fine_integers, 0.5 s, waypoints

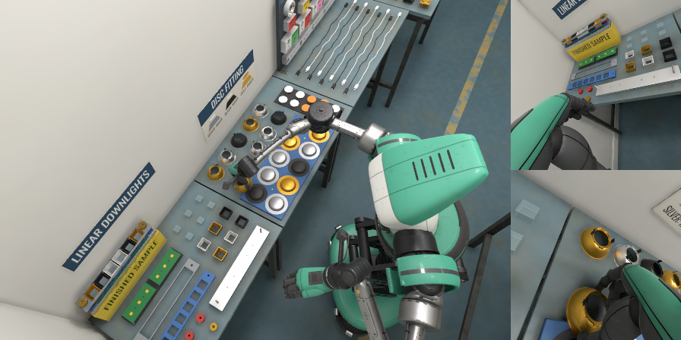R 643 -226 25, -18 9 -98, 66 -73 -19, 42, tips 14 7 124, 15 86 125, 6 44 74, -10 41 66, -21 39 59. L 413 220 238, 0 0 -100, -100 0 0, 96, tips 15 12 123, 21 -106 124, 4 -106 125, -13 -107 122, -28 -104 102. Base. Camera 488 451 1318, 7 -49 -87, -100 -2 -7
64338,-22649,2532,-27825,-10810,1967,4247,1448,747,12423,1506,8627,12527,624,4360,7437,-965,4066,6558,-2140,3890,5935,41266,21978,23766,22209,-22208,-6,9600,1508,1203,12308,2107,-10568,12422,401,-10623,12529,-1250,-10689,12155,-2810,-10440,10220,0,0,0

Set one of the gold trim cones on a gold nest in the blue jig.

64078,-22705,3356,-27985,-10584,2002,2389,1574,2143,12331,1606,7327,12527,625,4366,6909,-963,4072,6045,-1993,3935,5474,41291,21980,23743,22208,-22208,-9,9600,1508,1203,12307,2107,-10568,12422,401,-10622,12529,-1250,-10689,12155,-2811,-10440,10220,-10,7,7
